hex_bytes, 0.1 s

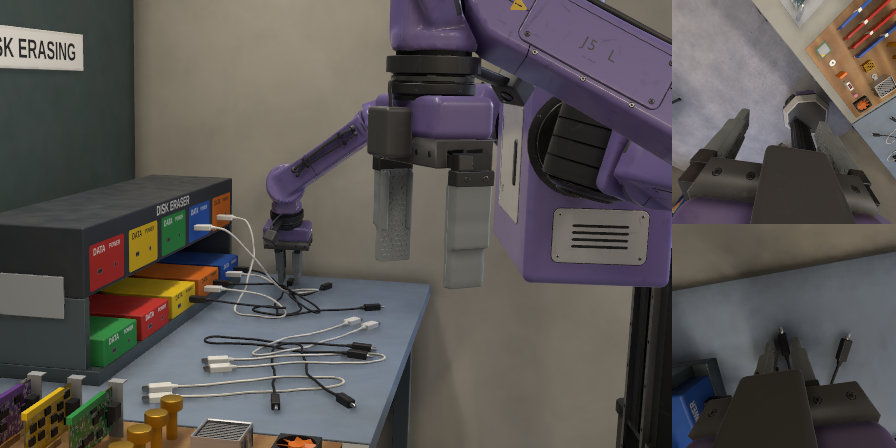R -88 411 1869, 4 96 27, 99 0 -15, 23. L 72 131 675, 0 100 0, -43 0 90, 94. Base. Camera 1292, 0 16 99, 100 -2 0

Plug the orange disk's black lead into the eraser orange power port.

8017FE80A800800800C1E800800800800800800000800800800
